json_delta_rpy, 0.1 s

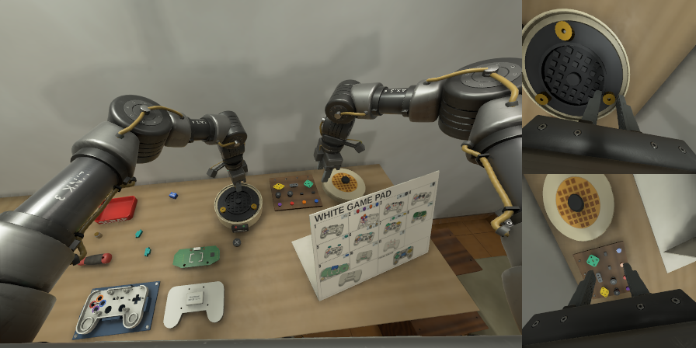R 623 -248 155, 0 0 -100, -100 -5 0, 50. L 635 71 76, 0 1 -100, 93 38 0, 28. Base. Camera 156 -28 697, 65 1 -76, -1 -100 -2

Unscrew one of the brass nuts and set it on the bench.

{"left": {"position": {"x": 0.2, "y": 0.5, "z": 0.2}, "rotation": {"roll": 0.0, "pitch": 0.4, "yaw": -12.4}}}
